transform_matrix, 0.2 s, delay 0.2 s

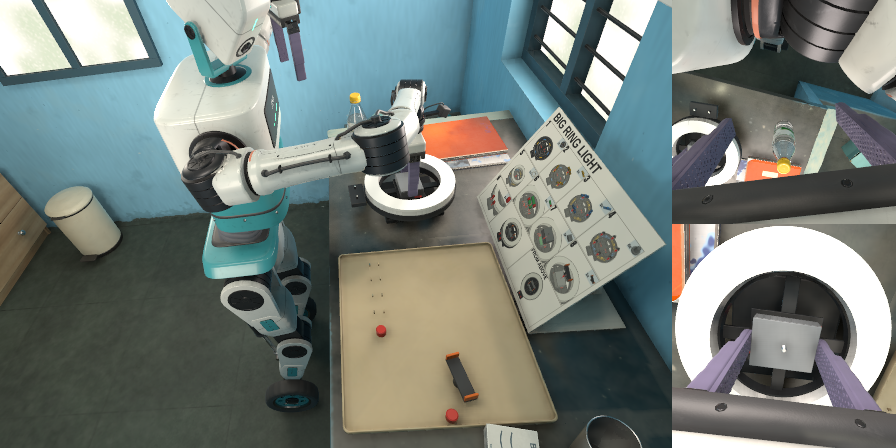R 459 12 73, 0 0 -100, 4 -100 0, 79. L 184 223 342, 0 0 -100, -35 93 0, 128. Base. Camera 294 -822 789, -4 70 -71, 99 -6 -11
right matrix: 0.999 0.040 -0.001 0.459 0.040 -0.999 -0.001 0.012 -0.001 0.001 -1.000 0.073; gripper: 0.079
left matrix: -0.935 -0.355 0.001 0.184 -0.355 0.935 0.000 0.223 -0.001 0.000 -1.000 0.342; gripper: 0.128
base: 0.000 0.000 0.000

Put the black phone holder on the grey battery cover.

right matrix: 0.999 0.040 -0.001 0.459 0.040 -0.999 0.000 0.012 -0.001 0.000 -1.000 0.075; gripper: 0.092
left matrix: -0.935 -0.355 0.001 0.184 -0.355 0.935 0.001 0.223 -0.001 0.000 -1.000 0.342
